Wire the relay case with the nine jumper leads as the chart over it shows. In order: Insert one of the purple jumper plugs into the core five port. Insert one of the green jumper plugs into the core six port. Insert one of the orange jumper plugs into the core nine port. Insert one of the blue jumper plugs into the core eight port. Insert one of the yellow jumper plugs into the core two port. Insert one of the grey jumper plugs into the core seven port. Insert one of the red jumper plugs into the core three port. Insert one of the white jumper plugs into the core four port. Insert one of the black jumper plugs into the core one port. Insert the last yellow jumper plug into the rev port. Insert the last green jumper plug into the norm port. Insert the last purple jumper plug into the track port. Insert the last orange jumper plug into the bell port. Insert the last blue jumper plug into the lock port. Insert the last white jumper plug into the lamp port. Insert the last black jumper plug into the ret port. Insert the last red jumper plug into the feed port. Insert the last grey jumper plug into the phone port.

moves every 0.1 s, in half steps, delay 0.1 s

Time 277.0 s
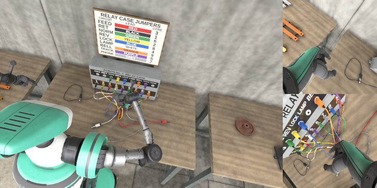C553 R488758422418551525556578528028t515517625i515577626m506543574r490540566l478539559e542740326 L346760447573567511554452431027t515483625i516424625m506457574r490460566l479461560e307748347

R474524480512466486500
R474524480512464486500
R474526482512464488500
R474526482512464490500e503498493
R474524480514466489500
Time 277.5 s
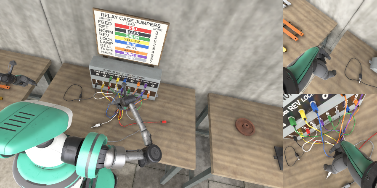C553 R481765416420559504552567553028t515517625i515577626m506543574r490540566l478539559e542741325 L346760447573567511554452430027t515483625i516424625m506457574r490460566l479461560e307748347

R476522480517466491500
R474522478517466491500
R476520478517466491500
R476518478517466493500
R476516478519466494500
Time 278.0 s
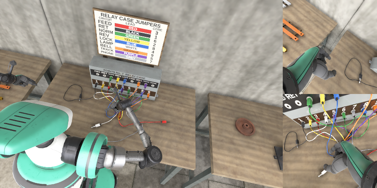C553 R475771411426567489538554575028t515517625i515577626m506543574r490540566l478539559e542741322 L346760447573567511554452430027t515483625i516424625m506457574r490460566l479461560e307748347

R476516478519466494500
R477514476520466496500
R477514476520466496500
R479512475522468498500
R479510475522468500500
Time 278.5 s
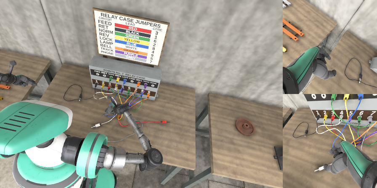C553 R469775404434572480514538591028t515517625i515577626m506543574r490540566l478539559e543741319 L346760447573567511554452430027t515483625i516424625m506457574r490460566l479461560e307748347

R479510473523468502500
R481510473521468502500
R481508473521468504500
R481508475521468506500
R481508475521468506500
